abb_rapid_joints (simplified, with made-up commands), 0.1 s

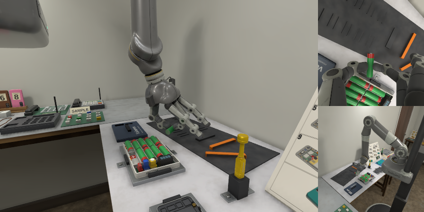R joints -14 53 -4 131 12 -25 78, 492 52 55, 33 -2 -95, 41 -90 16, 10, tips 0 -20 158, 30 111 168, 0 14 160, -30 111 168. Torso joints 973. Camera 184 -407 270, 47 85 -24, 87 -49 -3
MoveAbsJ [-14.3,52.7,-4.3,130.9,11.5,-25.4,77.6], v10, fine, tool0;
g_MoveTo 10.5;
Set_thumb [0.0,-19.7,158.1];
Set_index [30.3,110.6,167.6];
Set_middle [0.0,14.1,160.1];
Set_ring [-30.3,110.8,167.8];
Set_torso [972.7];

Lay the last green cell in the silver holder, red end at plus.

MoveAbsJ [-3.9,53.6,-2.8,140.0,-2.8,-38.9,71.3], v500, fine, tool0;
g_MoveTo 0.0;
Set_thumb [0.0,-18.0,156.9];
Set_index [30.3,111.2,167.4];
Set_middle [0.0,10.6,158.4];
Set_ring [-30.3,111.2,167.7];
